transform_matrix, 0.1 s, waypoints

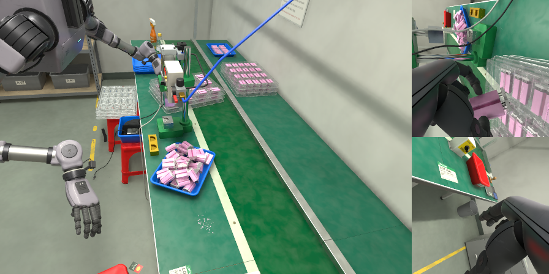R 188 -481 172, -19 -41 -89, 77 -62 12, 96, tips 15 -12 123, 26 105 124, 5 106 125, -16 106 122, -40 102 103. L 381 561 166, 69 12 -72, -8 99 9, 22, tips 15 -21 109, 23 -71 110, 5 -45 63, -12 -43 56, -28 -40 51. Base. Camera 486 -973 912, 9 78 -61, 100 -5 8
right matrix: 0.606 0.773 -0.190 0.188 0.668 -0.624 -0.406 -0.481 -0.432 0.119 -0.894 0.172; gripper: 0.096; thumb: 0.015 -0.012 0.123; index: 0.026 0.105 0.124; middle: 0.005 0.106 0.125; ring: -0.016 0.106 0.122; little: -0.040 0.102 0.103
left matrix: -0.723 -0.081 0.686 0.381 0.004 0.993 0.122 0.561 -0.690 0.091 -0.718 0.166; gripper: 0.022; thumb: 0.015 -0.021 0.109; index: 0.023 -0.071 0.110; middle: 0.005 -0.045 0.063; ring: -0.012 -0.043 0.056; little: -0.028 -0.040 0.051
base: 0.000 0.000 0.000

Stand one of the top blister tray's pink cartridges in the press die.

right matrix: 0.606 0.773 -0.188 0.190 0.669 -0.624 -0.404 -0.479 -0.429 0.119 -0.895 0.172
left matrix: -0.727 -0.082 0.682 0.383 0.001 0.993 0.120 0.563 -0.687 0.088 -0.721 0.167; gripper: 0.006; thumb: 0.016 -0.028 0.107; index: 0.022 -0.065 0.107; ring: -0.012 -0.042 0.057; little: -0.027 -0.040 0.052
base: -0.019 -0.045 0.050
